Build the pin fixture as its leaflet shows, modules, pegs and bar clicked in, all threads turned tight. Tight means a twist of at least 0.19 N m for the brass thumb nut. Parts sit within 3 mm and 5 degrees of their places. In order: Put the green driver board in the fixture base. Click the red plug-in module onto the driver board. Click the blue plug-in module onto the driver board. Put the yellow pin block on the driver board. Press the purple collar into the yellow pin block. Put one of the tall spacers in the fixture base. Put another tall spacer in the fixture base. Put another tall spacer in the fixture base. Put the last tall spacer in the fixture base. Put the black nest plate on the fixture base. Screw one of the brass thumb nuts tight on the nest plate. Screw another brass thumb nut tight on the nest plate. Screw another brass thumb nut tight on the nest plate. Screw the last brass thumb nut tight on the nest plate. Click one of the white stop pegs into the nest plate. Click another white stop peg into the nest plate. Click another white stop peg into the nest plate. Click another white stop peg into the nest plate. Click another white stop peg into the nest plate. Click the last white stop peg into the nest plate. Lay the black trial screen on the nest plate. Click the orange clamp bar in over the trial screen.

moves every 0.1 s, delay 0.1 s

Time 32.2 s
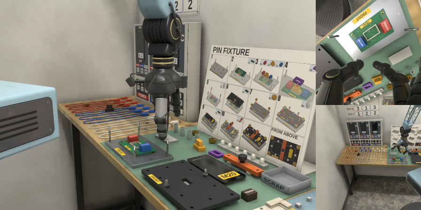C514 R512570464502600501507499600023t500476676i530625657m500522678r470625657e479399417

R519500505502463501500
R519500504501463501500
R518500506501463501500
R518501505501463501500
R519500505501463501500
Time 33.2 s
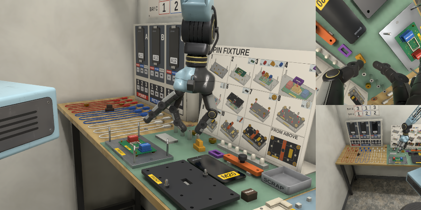C514 R532570469494600501403494522023t500476676i530625657m500522678r470625657e510412399

R513505504500474501500
R507507503500485500500
R502504501500494500500
hold
hold
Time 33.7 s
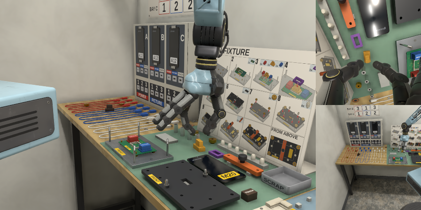C514 R537573471493600498402493481023t500476676i530625657m500522678r470625657e518419396

R501508499
R501515499
R501517500
R500514500
R499510499
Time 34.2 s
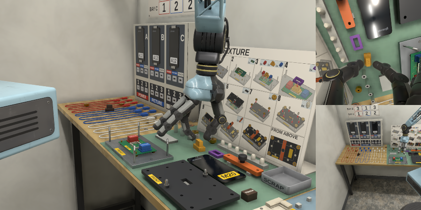C514 R538577470493600498402493481023t500476676i530625657m500522678r470625657e520422398

R500506499
hold
R500501500
hold
R500500500
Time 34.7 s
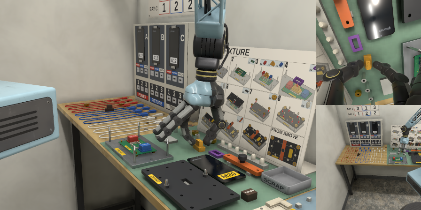C514 R537581470493600498402493481023t500476676i530625657m500522678r470625657e521424399

Rt500501500m500499500
Rt500504500m500495500
hold
Rt500504500m500495500
Rt500504500m500495500
Rt500504500m500495500
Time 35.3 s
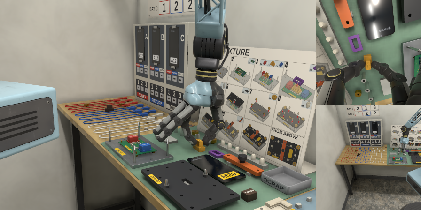C514 R537581470493600498402493481014t500480676i530625657m500517678r470625657e521424399

Rt500504500m500495500
Rt500501500m500498499
Rt500510496i500496503m500484493r500498502
Rt500520490i500493506m500469483r500494505
R500499500t500527486i500493506m500460476r500491508
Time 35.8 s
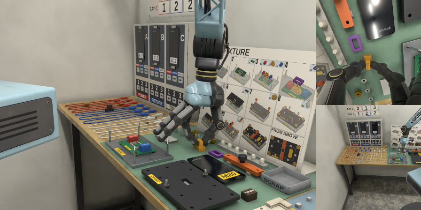C514 R538581470493600498402493481007t500483676i530623658m500513678r470624658e521424399

R500495500i500492506r500492507
R498489500i500492506r500492506
R490478499500498501500i500492505r500492506
R480470498500496503500i500492505
R468474497501496503500i500492505r500498501
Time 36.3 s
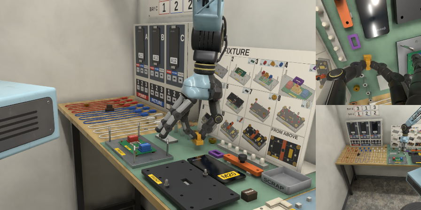C514 R535574470492600498403492479005t500484675i530611667m500512677r470609670e519420397

R459485497501496503500i500492505
R454493497500495504500i500492505
R454497498500495504500i500492504r500497502
R454499497500495504500i500492504r500495503
R453501497500495504500
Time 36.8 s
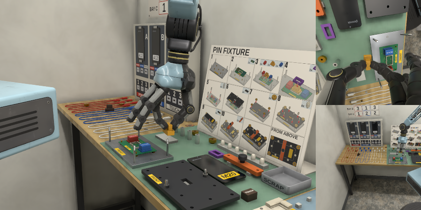C514 R512568469487599499405487471005t500484675i530599674m500512677r470607671e512412394

R453504497500495504500
R457507497500496504500
R473509498500497503500r500498501
R489509499
R498506500
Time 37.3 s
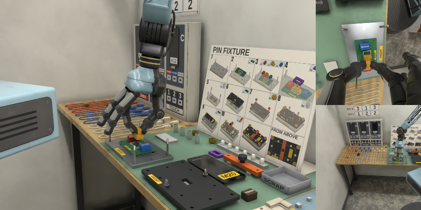C514 R492571468482598498408482464005t500484675i530595676m500512677r470602673e509411399

hold
Rr500498501
hold
R500501499500499501500
R500504499500496501500
R500508498500494502500
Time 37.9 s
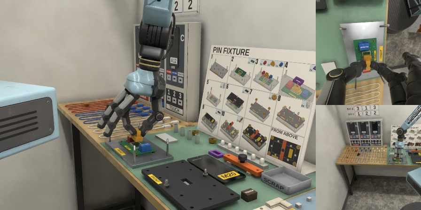C514 R492572468481598498409482464005t500484675i530595676m500512677r470600674e510412399

R500508499
R500505500
R500502500
hold
R502500499
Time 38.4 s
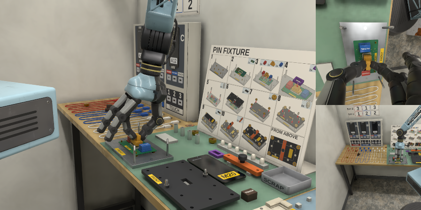C514 R492575467479598497411480459005t500484675i530595676m500512677r470600674e513415400

R502500499
R502501499
R501502500
R500502500500500498500
R499502500500500495500
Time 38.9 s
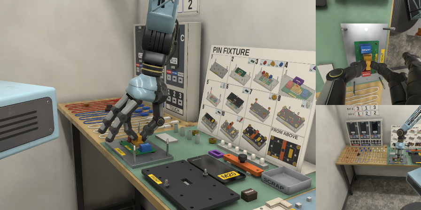C514 R492576467479598497411480459005t500484675i530595676m500513677r470600674e514416399

R497502500500500492500
R495503500499500490500
R496502500499500493500
hold
hold
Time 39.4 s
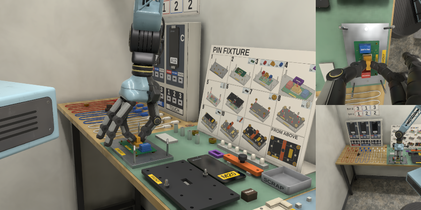C514 R491577467491600496409490459005t500484675i530595676m500513677r470600675e503410408

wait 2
R500500500t500514494m500477489
Rt500501499m500497499
Rt500499500m500501500
R500500500
Rt500499500
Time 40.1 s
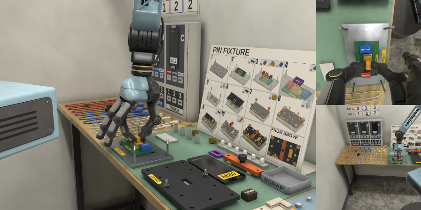C514 R491577467491600496409490459009t500482675i530595676m500515678r470600675e503410408

R500499500m500500499
R500496500t500496500m500503500
R500492500t500491500i500514492m500510500r500512493
R500489500t500490500i500520489m500510500r500518488
R502487499500501500500t500494500i500522486m500506500r500518487
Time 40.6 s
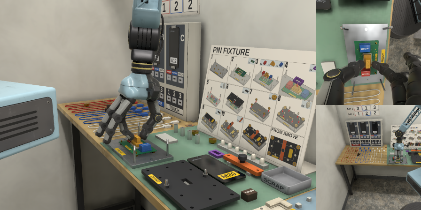C514 R491574467491600496409490459020t500477675i530601673m500520678r470606671e502409407

R512488498500509499500t500499501i500517488r500513489
R524489497501519499500i500511492r500509493
R535493496501527499500
R543496495500532498500i500502498r500503498
R545498495500533498500i500501499
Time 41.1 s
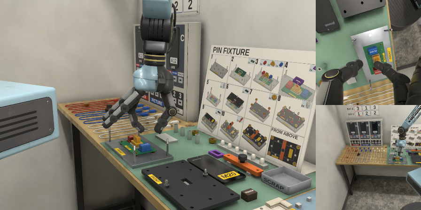C514 R503569465492600499401492489027t500474676i530623658m500524678r470624657e501405401

R545499495500533498500i500503497
R546500494499533498500
R546501494499533497500
R545501495499533497500
R545501495499533498500
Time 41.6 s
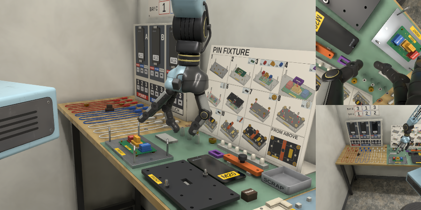C514 R528569462496600502413496550027t500474676i530622659m500524678r470624657e502405399

R545504495498533498500
R542508495498531498500
R528512497499522498500
R514513498499513499500
R504509499
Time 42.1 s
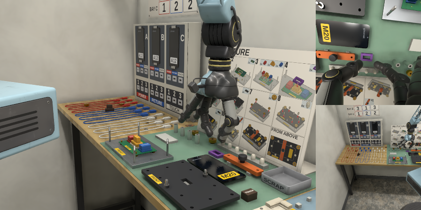C514 R547572460499600501448499585027t500474676i530622659m500524678r470625657e506410404

R500504500500501499500
hold
hold
R500507500
R499514499
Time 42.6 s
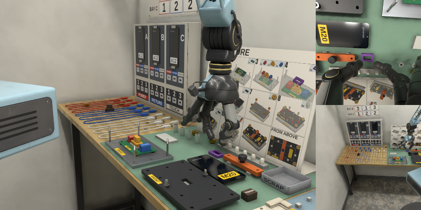C514 R548575460500600500452500588027t500474676i530622659m500524678r470625657e506412406

R499516500
R499514500
R500509500
R500505500
hold
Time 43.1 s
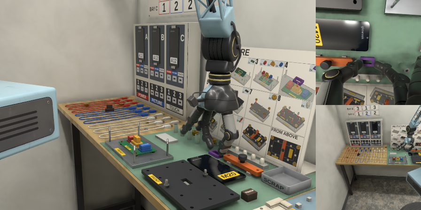C514 R548581460500600500452500588027t500474676i530622659m500524678r470625657e509416408

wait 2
Rt500504500i500502498m500498501
Rt500505500m500496501
Rt500505500m500496500
Rt500505500i500503497m500494500
Rt500502499m500496499
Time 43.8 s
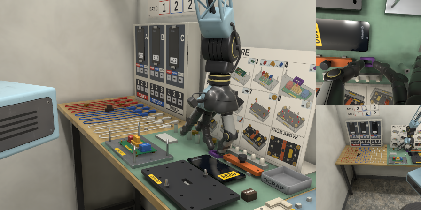C514 R548582460500600500452500588019t500479676i530621660m500521678r470625657e509416409

Rt500503499i500500499m500495498r500497502
Ri500499501r500495504
Ri500498501r500494505
R500498500i500499500r500492506
R500492500r500492506
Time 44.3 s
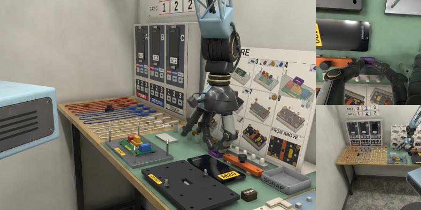C514 R548582460500600500452500588018t500479676i530618663m500520678r470619662e509416409

R496481500i500494504
R489468501500500502500r500496503
R477466503500500503500
R465475505500500503500
R457485506500500503500
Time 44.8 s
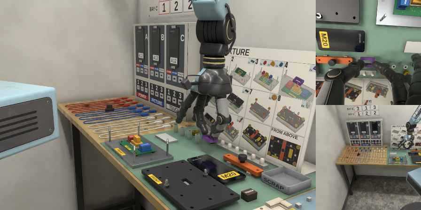C514 R543570460498600500452499588018t500479676i530612667m500520678r470611667e503408404

R453492507500500503500
R453497506500500503500
R453500506500500503500
R452500506500500504500
R452499506500500504500
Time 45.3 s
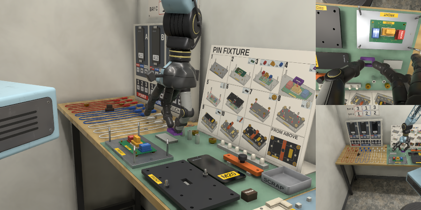C514 R516566464493600501452496588018t500479676i530611667m500520678r470611668e493401405

R453499506500500503500
R453500507500500503500
R462502505500500503500
R479504502
R492504501
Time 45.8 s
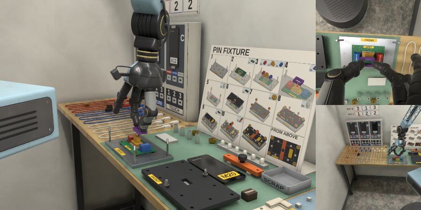C514 R493567468488599501453494588018t500479676i530611667m500520678r470611668e485398409

hold
R500500500500500501500
hold
hold
R500503500500501500500
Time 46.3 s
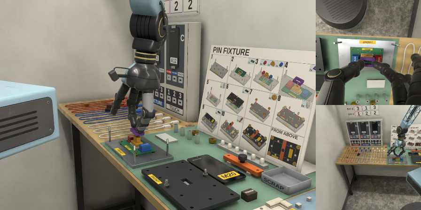C514 R492567468487599501453493588018t500479676i530611667m500520678r470611668e486399410

R501506499499502499500
R501507499
R500505500
hold
R499500500
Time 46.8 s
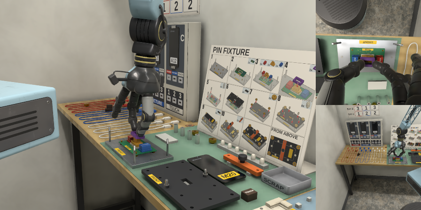C514 R492570467488599500454494589018t500479676i530611667m500520678r470611668e486400412

hold
R498500501
R498501501
hold
R499502500500500498500
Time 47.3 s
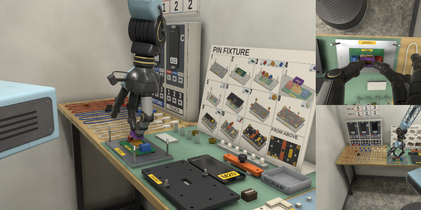C514 R491570468488599500454494589018t500479676i530611667m500520678r470611668e486400413

R499502499500500496500
R498504500499500494500
R499505499499500493500
R499507500500500494500
R499506500500500495500
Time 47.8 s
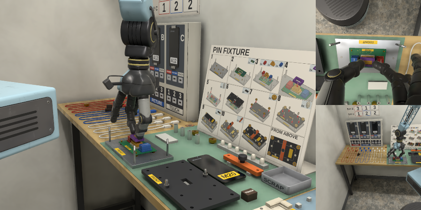C514 R491572468497600500454499589018t500479676i530611667m500520678r470611668e479400418

R499503500
R499502500
R500502500500500499500
hold
hold
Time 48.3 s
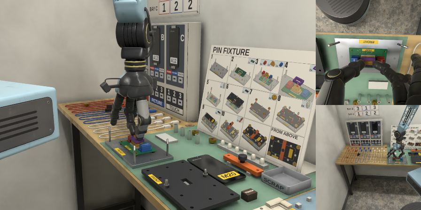C514 R491573468501600499454501589018t500479676i530611667m500521678r470611668e474399421

R500502500m500496499
R500503500t500501500m500499500
Rt500499500m500501500
hold
Rt500498500m500501500
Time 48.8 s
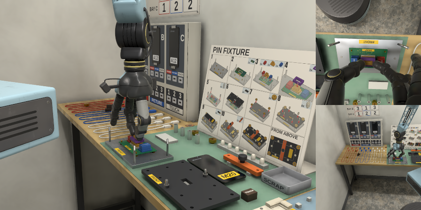C514 R491573468501600499454501589019t500479675i530611667m500521678r470611668e474399421

Rt500498500m500502500
R500499500t500497501
R500496500t500497501m500501500
R500492499t500497501
R502490500500499500500i500503498r500503498
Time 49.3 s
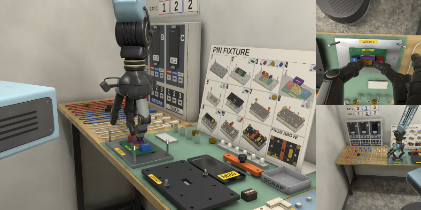C514 R491572468501600499454501589023t500477676i530611667m500523678r470611668e474399421

R513493504500496501500i500508494r500508494
R525498509501492501500i500510493r500510492
R537501512501488501500i500509493r500509492
R541500514502486501500i500506495r500507495
R544500515502486501500
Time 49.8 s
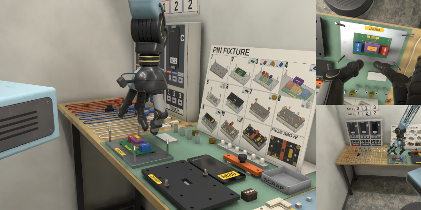C514 R503570472500600500442500582024t500476676i530622659m500523678r470621660e481400417

R545500514502486502500i500504496r500503498
R544500514502485502500
R544500514502485501500i500505496
R544501515502486501500i500503497
R541503515501487501500i500503497
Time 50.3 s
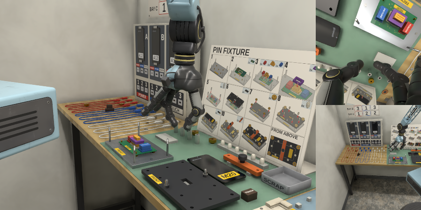C514 R526570479496600503422495562024t500476676i530623658m500523678r470625657e500409411

R530507510501490501500i500501499
R516509505501495500500
R505506502501498500500
hold
hold
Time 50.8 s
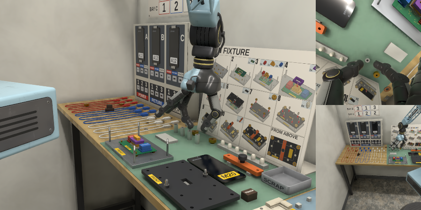C514 R537573483494600503415493552024t500476676i530625657m500523678r470625657e510418409

hold
R500507500m500499500
R501515500
R501517500
R500515499
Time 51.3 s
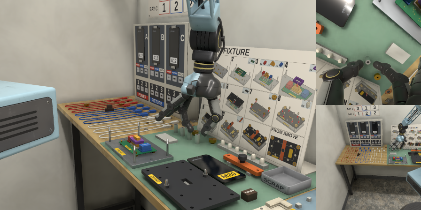C514 R538577483494600503415493552024t500476676i530625657m500522678r470625657e511420410

R499510499
R499506500
R500502500
hold
hold
hold
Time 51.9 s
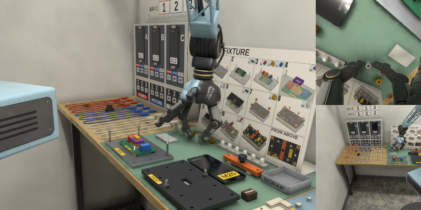C514 R538581483494600503415493552023t500476676i530625657m500522678r470625657e513423412

Rt500504500m500496500
Rt500505500m500495500
Rt500505500m500494500
Rt500505500m500494500
Rt500502500i500499501m500496499
Rt500505498i500496504m500492497r500497502
Rt500508496i500493506m500487494r500493506
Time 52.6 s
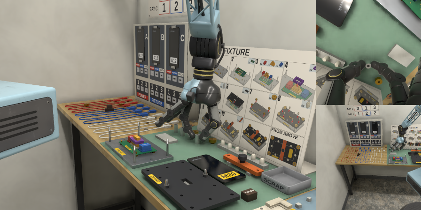C514 R538581483494600503415493552012t500481676i530625657m500516679r470625657e513423412

Rt500510496i500493506m500486494r500493506
R500497500i500492506r500492506
R500492500i500492506r500492506
R497480500i500492506r500492506
R491466502i500492505r500492505
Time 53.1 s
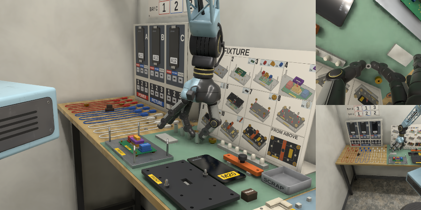C514 R538579483494600503415493552009t500483675i530614665m500515677r470614665e512422411

R480461505i500492505r500492505
R467468508i500494504r500493504
R457480510i500493504r500492504
R453489511
R451496511i500498501r500494503
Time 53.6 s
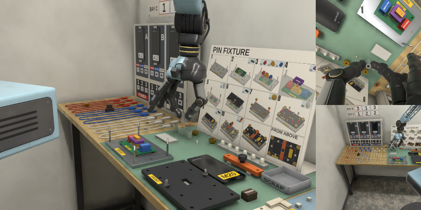C514 R524564486495600504415493552009t500483675i530604673m500515677r470603672e501410409

R451499511i500498501r500494503
R451500511
R451499512
R460501509
R477504505
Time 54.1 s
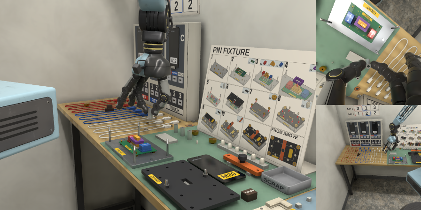C514 R498562493495600504415494552009t500483675i530600675m500515677r470595676e489405417

R492504502
hold
R500500500
hold
hold
